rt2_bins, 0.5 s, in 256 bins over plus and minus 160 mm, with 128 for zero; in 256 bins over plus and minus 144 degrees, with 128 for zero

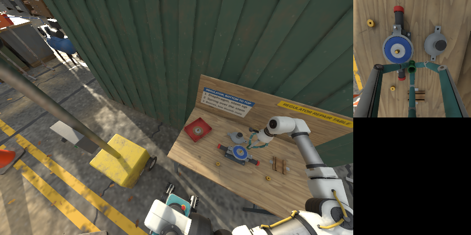R 622 -317 147, 1 0 -100, 85 -53 1, 18, tips 0 -16 199, 13 8 199, -14 8 199. Base. Camera 120 21 943, 52 25 -82, 42 -91 -1

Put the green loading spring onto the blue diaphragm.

0 99 154 133 128 128 128 251 128 131 126 124 126 126 132 126 126 128 128 128
